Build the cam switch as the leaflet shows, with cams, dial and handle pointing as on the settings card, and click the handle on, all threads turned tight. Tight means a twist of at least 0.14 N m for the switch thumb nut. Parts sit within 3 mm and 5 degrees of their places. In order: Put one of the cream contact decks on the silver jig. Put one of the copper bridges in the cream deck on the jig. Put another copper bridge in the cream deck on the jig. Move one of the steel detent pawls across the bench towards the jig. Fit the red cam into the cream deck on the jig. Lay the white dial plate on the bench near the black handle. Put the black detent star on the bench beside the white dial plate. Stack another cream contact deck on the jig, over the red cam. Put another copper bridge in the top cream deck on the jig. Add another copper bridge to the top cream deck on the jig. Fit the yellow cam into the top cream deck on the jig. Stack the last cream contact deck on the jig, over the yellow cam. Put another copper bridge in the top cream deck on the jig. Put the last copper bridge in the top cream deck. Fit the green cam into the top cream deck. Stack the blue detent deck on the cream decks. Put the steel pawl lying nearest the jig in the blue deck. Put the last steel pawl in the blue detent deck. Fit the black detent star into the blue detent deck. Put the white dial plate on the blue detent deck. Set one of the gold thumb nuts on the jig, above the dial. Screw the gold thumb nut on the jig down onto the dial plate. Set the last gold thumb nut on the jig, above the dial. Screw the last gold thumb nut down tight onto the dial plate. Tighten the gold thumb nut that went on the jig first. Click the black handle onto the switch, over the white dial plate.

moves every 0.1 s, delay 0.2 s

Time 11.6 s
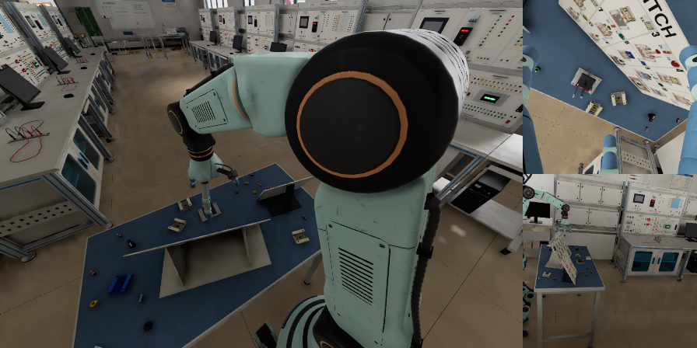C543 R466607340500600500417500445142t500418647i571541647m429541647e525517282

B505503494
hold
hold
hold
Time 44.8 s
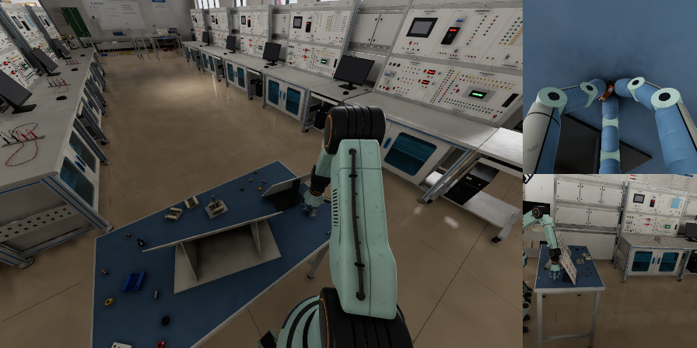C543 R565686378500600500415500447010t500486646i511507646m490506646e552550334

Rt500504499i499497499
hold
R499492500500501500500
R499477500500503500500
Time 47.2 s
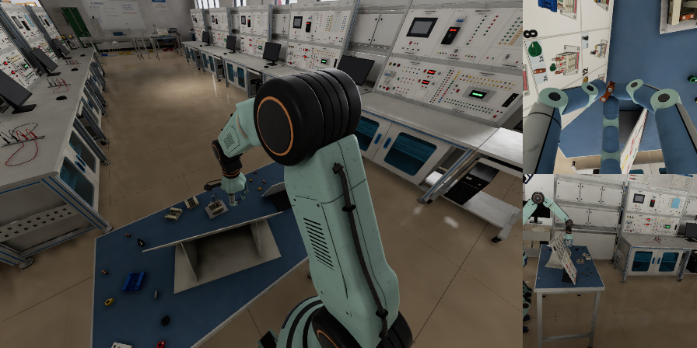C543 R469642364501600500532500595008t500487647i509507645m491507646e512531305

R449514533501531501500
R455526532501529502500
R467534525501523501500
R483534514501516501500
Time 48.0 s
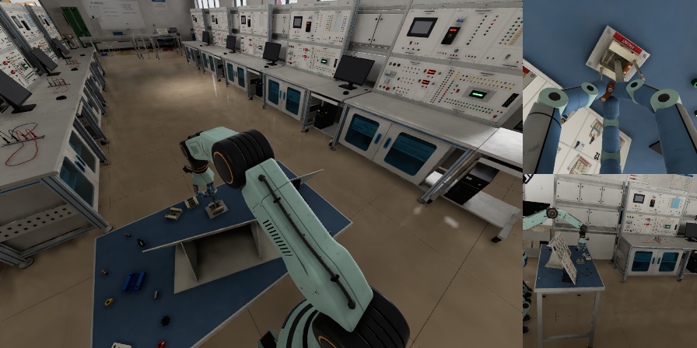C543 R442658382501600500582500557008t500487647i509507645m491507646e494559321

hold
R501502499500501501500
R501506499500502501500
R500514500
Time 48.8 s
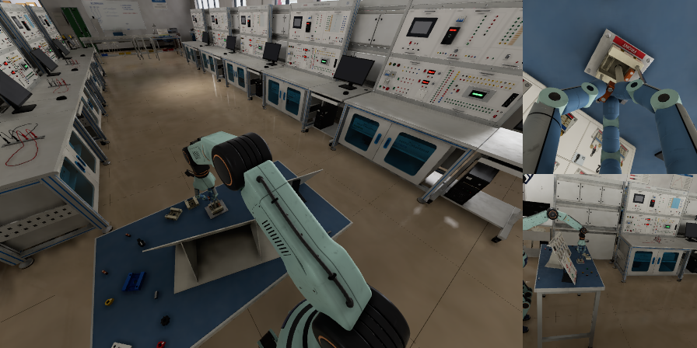C543 R443666381500600500583500556008t500487647i509507645m491507646e492563323

R500528500
R500517500
R500507500i499498500
Rt500501500i500499500m500499500
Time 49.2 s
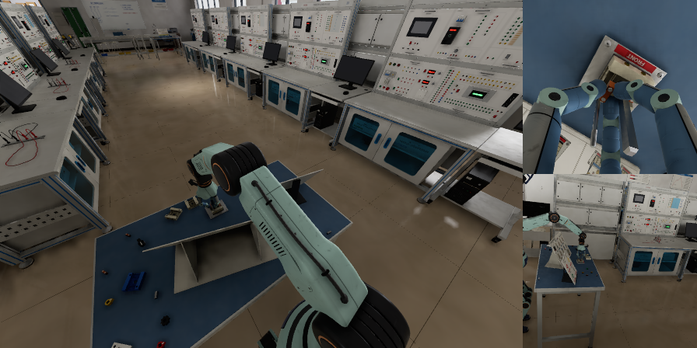C543 R443679381500600500583500556008t500487647i509507645m491507646e490570325

Rt500499500i501501500m499501500
Rt500497500i503502500m497502500
Rt500496500m497502500
Ri503501500
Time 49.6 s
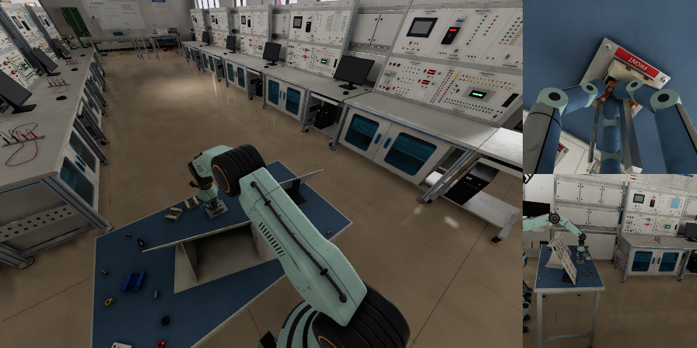C543 R443680381499600500583500556011t500486647i510508645m490508646e490570325

Rm498500500
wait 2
R500499500
R500497500t500498500i502501501m497501501
R500494500i503501501
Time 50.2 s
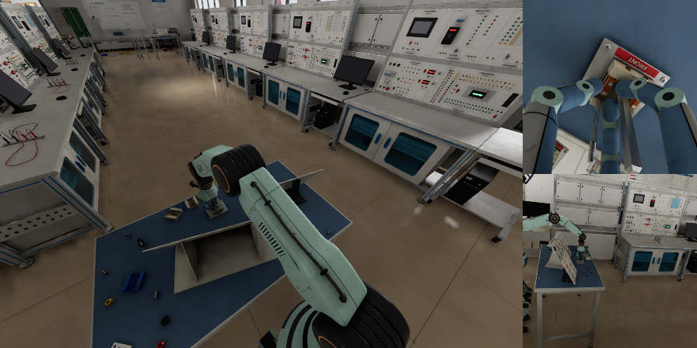C543 R443680381499600500583500556016t500482647i512509645m487508645e490570325

R500492500t500499499
R500494500m498501500
Ri502500500
Rm499500500
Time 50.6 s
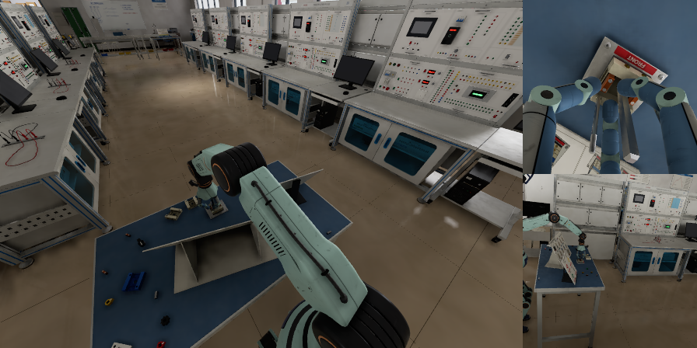C543 R442677381499600500583500556020t500481647i515510646m485509646e491568324

hold
R500498500
R500486500
R500472500
R500462500
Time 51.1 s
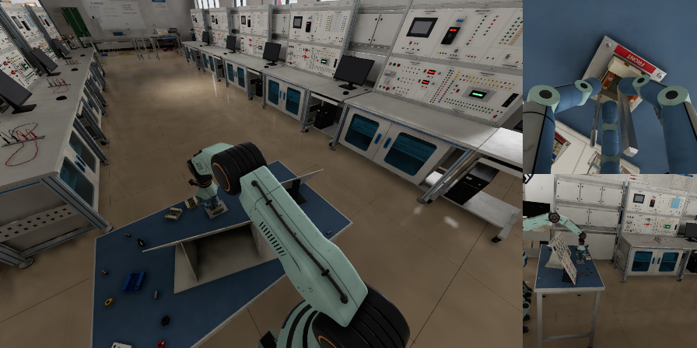C543 R443676381500600500583500556022t500481646i516510646m484510646e491567324

R501456500t500498500i502501500m498501500
R505450499500497499500
R511447498499494499500
R525451495499491500500
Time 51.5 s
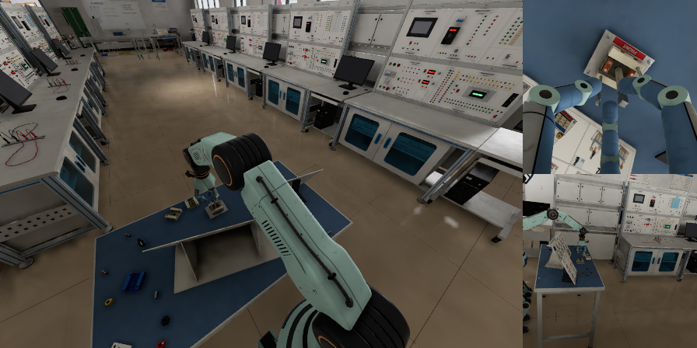C543 R443658381499600500583500556023t500480646i517510646m483510646e495557320

R540458492500489500500
R552470489500487499500
R558483488499486499500
R561493488499486499500
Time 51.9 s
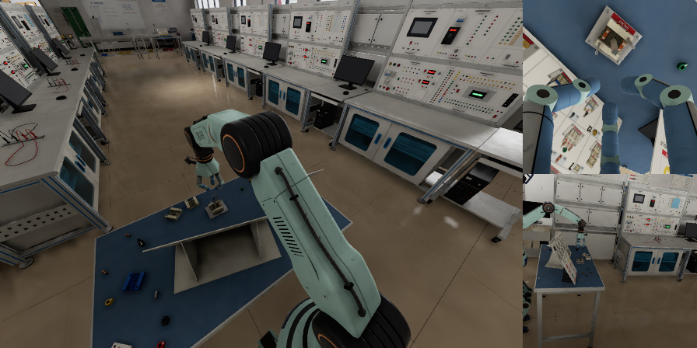C543 R459637378499600501572500569026t500479646i518511646m482511646e506540313

R563498488499486499500
R563500488500485499500
R563501487500484499500
R562501487499483499500
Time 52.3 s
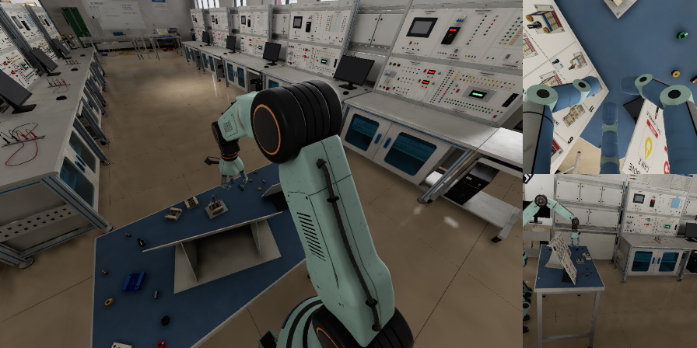C543 R482635373499600500558500582026t500479646i518511646m482511646e520528305

R562501488499483499500
R562501488500483499500
R562501487500483499500
R562501487499483499500
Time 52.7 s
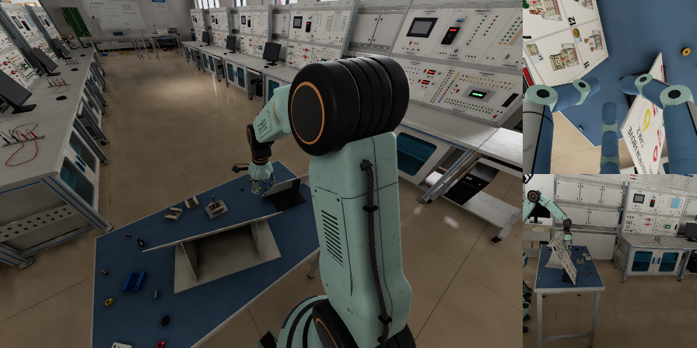C543 R513635367499600500532500595026t500479646i518511646m482511646e531522298

R563501488500483499500
R563503488500483499500
R561507488500484499500
R560512489500484498500
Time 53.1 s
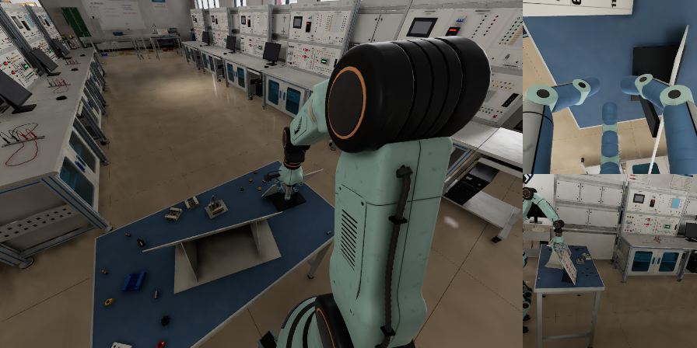C543 R540636361499600500507500600026t500479646i518511646m482511646e539518293

R560518489500484498500
R557526489499485499500
R554534490499486499500
R545543492500486499500
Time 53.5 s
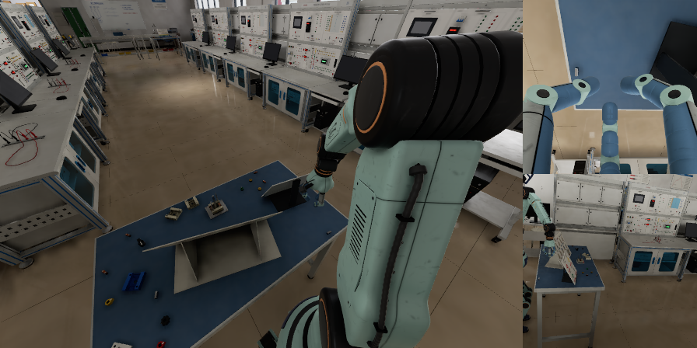C543 R562641357499600500486499599026t500479646i518511646m482511646e547520297

R536550493500487499500
R526556495500489498500
R517556498501490498500
R508548499501493499500
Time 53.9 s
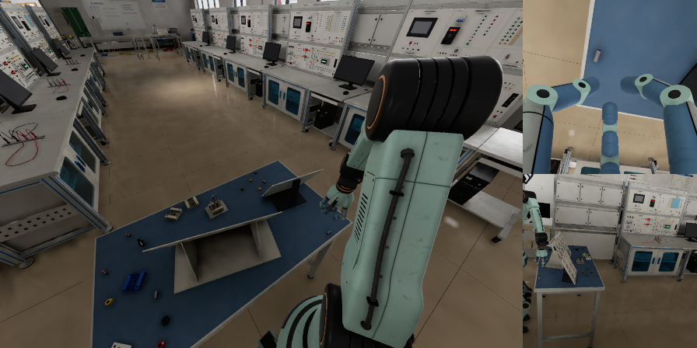C543 R581664353499600499465500594026t500479646i518511646m482511646e558528311

R503534499500496499500
R501519500
hold
hold
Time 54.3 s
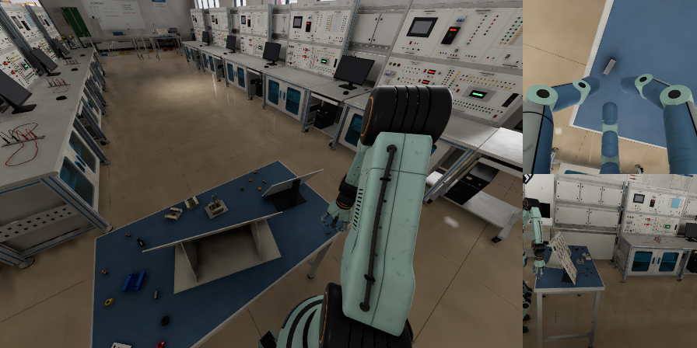C543 R584678352500600499458501591026t500479646i518511646m482511646e563537321

hold
R498502498
R497504497
R496505497
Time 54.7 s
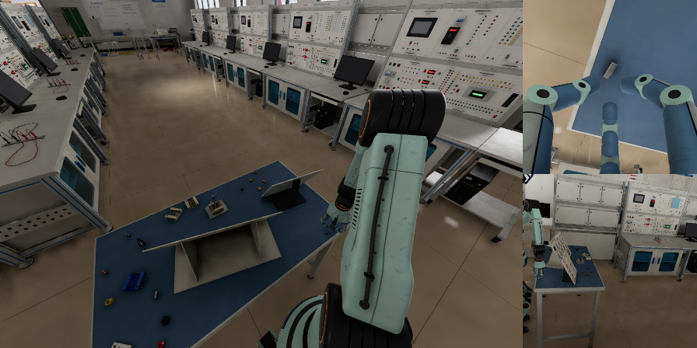C543 R583680352500600500458501591026t500479646i518511646m482511646e563538321

R496504497
R496504497
R496505497
R498509498
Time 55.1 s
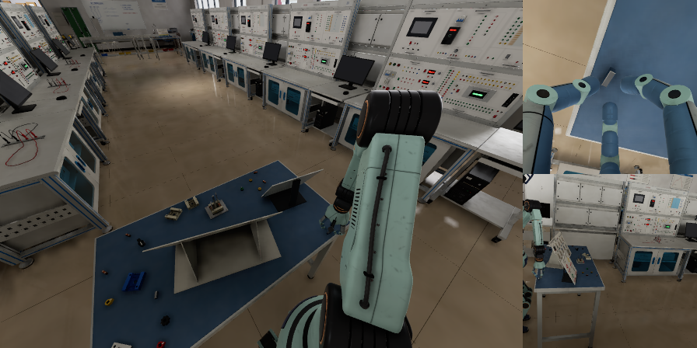C543 R582681351500600500458501591026t500479646i518511646m482511646e562538322

R500513499
R500511500
R500506500
R500503500
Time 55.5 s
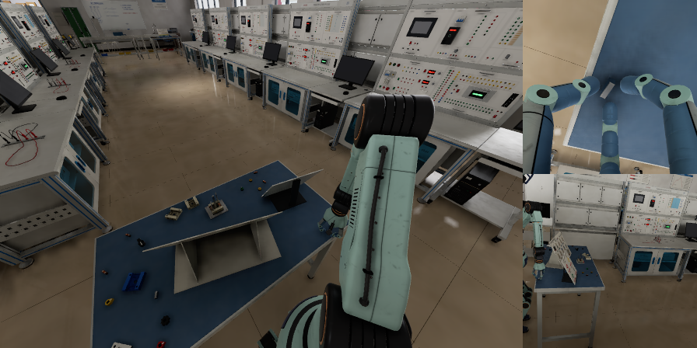C543 R581686350500600499458501591026t500479646i518511646m482511646e563541325

hold
hold
Rt500505500i497498500m504498500
hold
Ri497498500
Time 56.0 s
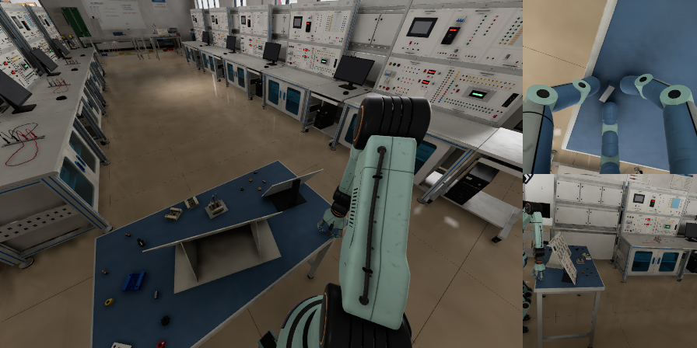C543 R581686350500600500458501591023t500481646i517510646m483510646e563542325

Rt500505500i496498500m504498500
Rt500504500m504498500
Rt500504500i496498500m504498500
Rt500505500i496498500m504497500
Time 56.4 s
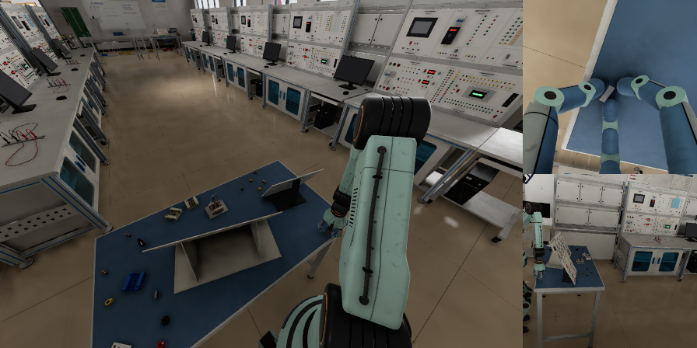C543 R581686350500600500458501591014t500487647i514508646m487508647e563542325

Rt500501499i499499499m501499499
Rt500503498i497497498m503497498
hold
Rt500505498i496497498m504497498
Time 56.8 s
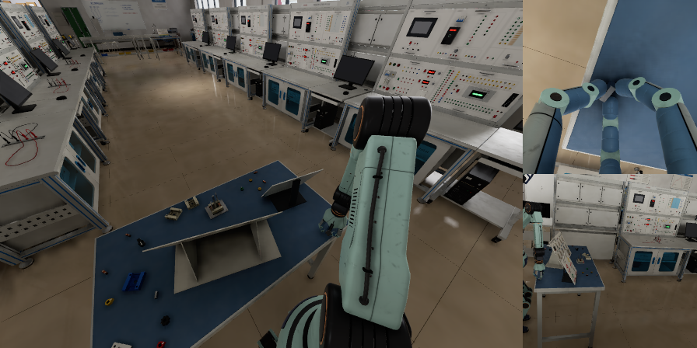C543 R581686350500600499458501591011t500487647i512508646m489507646e563542325

hold
hold
R497484500501498501500
R492469501501495501500i497496498m501497499
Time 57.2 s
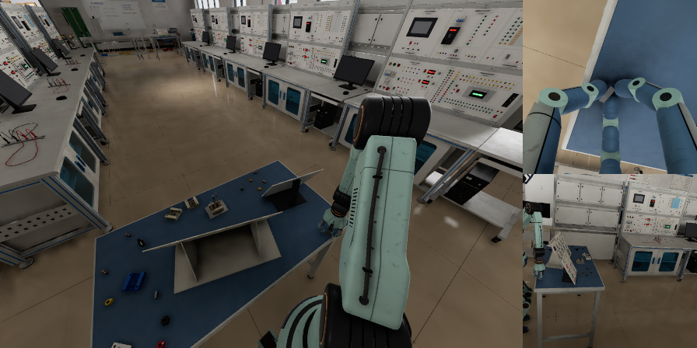C543 R581686350500600500458501591009t500488646i512508646m490507646e563542325

R478461501500489500500
R463459503499482500500
R455460505499476500500
R453464505500473500500
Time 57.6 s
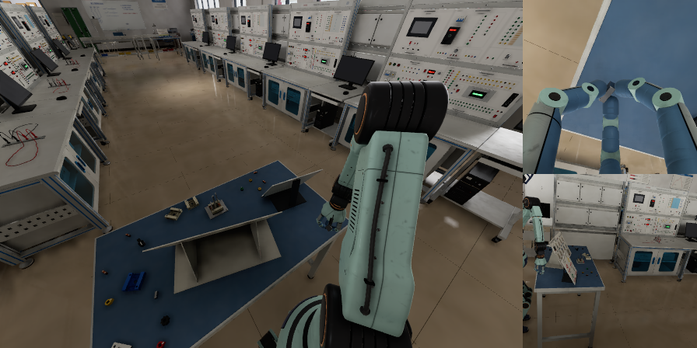C543 R569668352500600500440500580009t500488647i512507646m490507646e554530314

R451467506500470500500
R449468507499467500500
R447470508499466501500
R445474509500465501500
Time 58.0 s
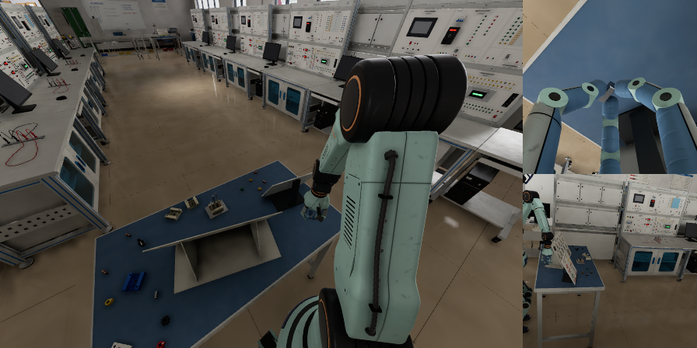C543 R548654354501600500410501544009t500488647i512507646m490507646e542523302

R444479509500467501500
R443485509499471501500
R443498513499480501500
R445512519500490501500i497495499m500498500
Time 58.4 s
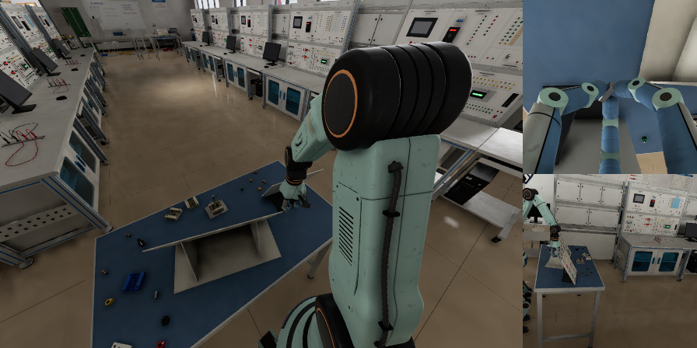C543 R527646358501600500400501504009t500488647i512507646m490507646e534521297

R450522524500499501500
R453529528500505501500
R457532530500509501500
R458534532501510501500
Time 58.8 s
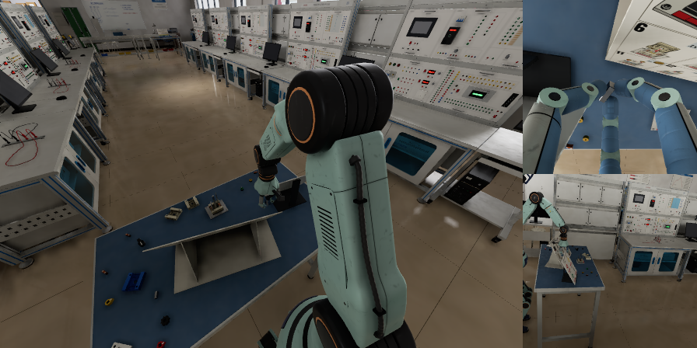C543 R505654367501600500400501498010t500488647i512507647m490507646e524529309

R461535532501510502500
R462536532501511502500
R462538532501511501500
R466538529501510501500
